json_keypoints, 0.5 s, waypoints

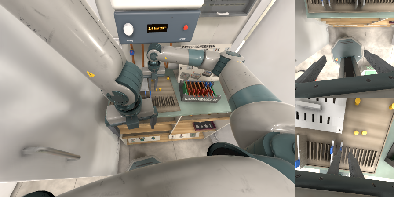R 585 -158 121, 0 -1 -100, -13 -99 1, 24. L 280 -2 233, 0 0 -100, 0 -100 0, 128. Camera 128 -17 634, 59 -13 -80, -22 -97 0
{"right": {"points": [585.5, -157.0, 241.4, 588.1, -136.0, 121.3, 582.2, -179.5, 121.6]}, "left": {"points": [280.7, -2.0, 352.7, 280.5, -75.7, 232.5, 280.4, 72.2, 232.8]}}

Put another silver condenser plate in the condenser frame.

{"right": {"points": [585.4, -140.7, 232.5, 588.3, -119.0, 112.5, 582.5, -162.6, 112.5]}, "left": {"points": [280.5, -2.1, 352.7, 280.5, -76.0, 232.6, 280.1, 72.0, 232.8]}}
